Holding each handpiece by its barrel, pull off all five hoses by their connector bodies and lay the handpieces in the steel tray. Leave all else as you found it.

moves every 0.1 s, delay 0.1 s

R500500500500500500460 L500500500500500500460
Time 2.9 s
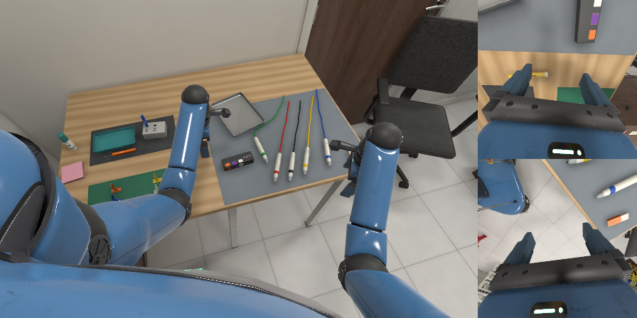C558 R586677339499600502530499595094e566643265 L469686381500600500512500401094e458642303

R499499501501498501460 L502499500501505500460
R497498504502495502460 L506499500503514501460
R493498508503490503500 L512498501505527503500
R490498511505485505460 L517496502507539506460
R488497514507482506464 L520496502508547508467
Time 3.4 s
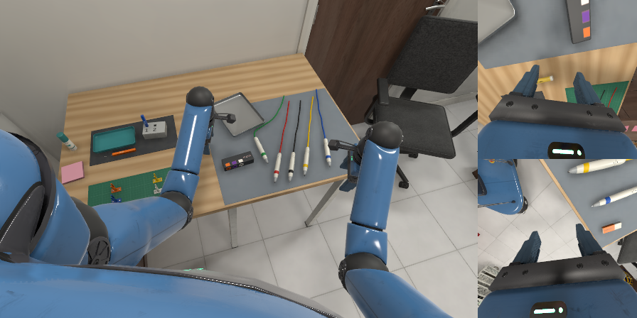C558 R584677342495600505519496598063e566643266 L473685381498600506481506402061e460643301

R487496515508481506500 L522496502507550510500
R487496515509481506500 L522496503506551512500
R487496515509481506500 L522496503506550513500
R486496515509482506500 L521496502505550515500
R486496516510482505500 L521495502505550517500
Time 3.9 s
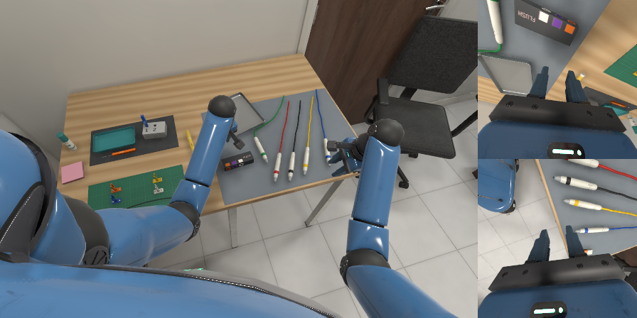C558 R577675350480597516485481597034e567642267 L485683383491597524409502459035e464645295

R487496516511482505500 L521495502504549519500
R487495516512483505500 L522495502503548521500
R486495516513483504500 L522495502502547523500
R485495516513483504500 L521495502502546525500
R485495516514484504500 L521495502501545526500
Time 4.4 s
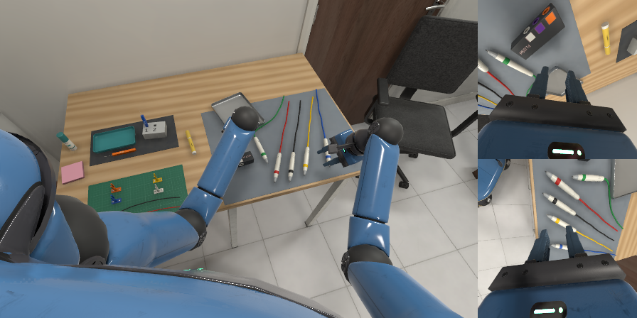C558 R569673359465590527457459580034e568641269 L497681384484589542419464546035e468646291

R486495517514484503500 L521495502501544528500
R486495517515485503500 L521495503500543530500
R485494517516486503500 L521495502499542531500
R484494518516486503500 L521494502498541532500
R484494519517486503500 L520495502498540534500
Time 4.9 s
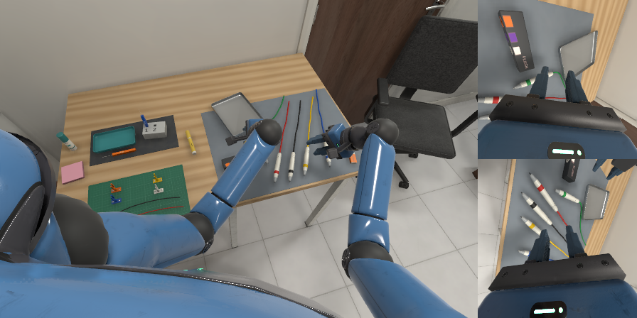C558 R561670369450578538440437550034e568640271 L508678385478579558505442581035e473646289

R484494519517487503500 L520495502498539536500
R484493519518489503500 L520495501497537537500
R485493518517490503500 L520494501496533535500
R486494516515492503500 L518494501497529532500
R489495512512494502500 L513496501498522525500
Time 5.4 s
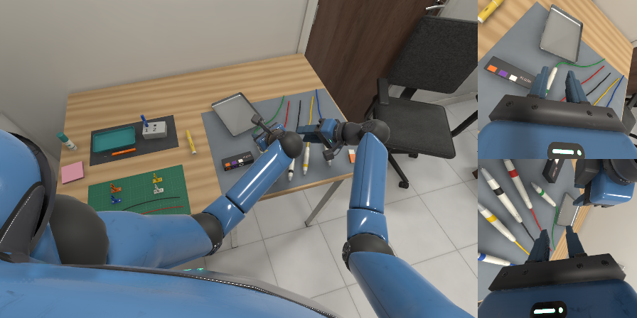C558 R552667379436561548437424513034e568638274 L519675386474566570583479551035e479644288

R493497507508496501500 L507498501498513517500
R496498504 L503499500499507509500
R498499502501500501500 L501499500
hold
L500499500
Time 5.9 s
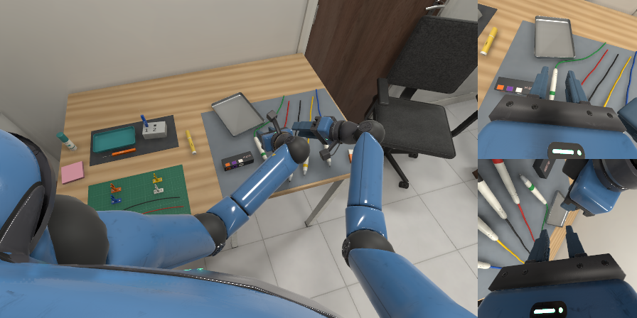C558 R549666383433554550438421502034e568637276 L522674386473561574594500534035e481644288

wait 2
L500501500
R500505500e500506500 L500505500e501505500
R500513500e500514500 L500512500e501513500
R500520500e500520499 L500520500e500519500
R500525500e500521499 L500525500e500521500
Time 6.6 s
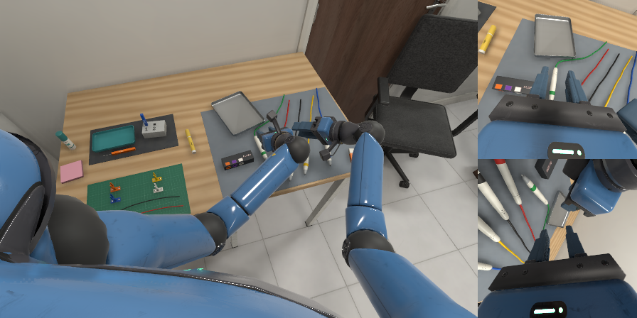C558 R549666383433554550438421502034e568637276 L523675387473561574594500535035e481644288

R500525500e500521499 L500525500e500521500
R500521500e500521500 L500522499e500520500
R500520500e500521500 L500520499e500520500
R500519499e500521500 L500519500e500520500
R500516499e500521500 L500517500e500520500
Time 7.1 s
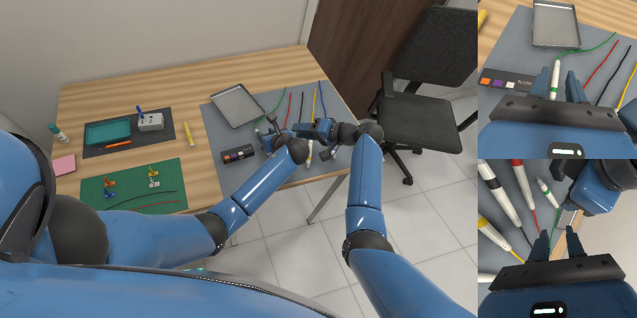C558 R549667383433554550438421502034e568637276 L523676386473561574594500535035e481644288

R500510500e500517500 L500510500e500517500
hold
hold
hold
hold
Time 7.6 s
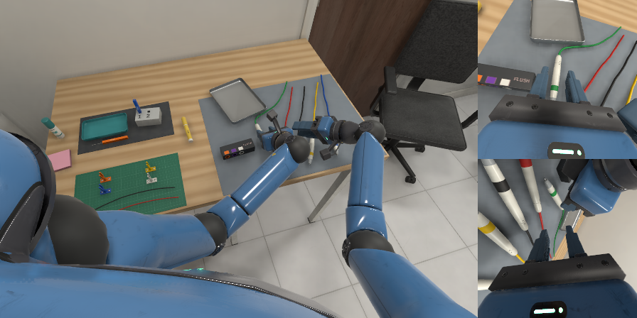C558 R549665382433554550438421502034e568637275 L523674386473562574594500535035e481644288

hold
R501502501498498501500 L499507502
R502504501497496502500 L499513504
R502503501497496502500 L499518506
R501501500497497502500 L499519506500501500500
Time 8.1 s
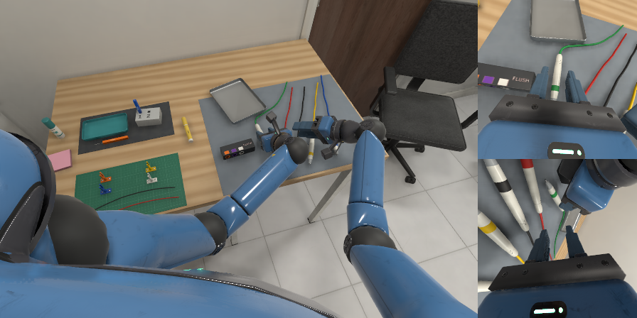C558 R550666383431554547439421502034e569635278 L522677387473561574594500535035e481644288

R501500500 L499515504
L499509502
R500500499 L500504501
hold
hold
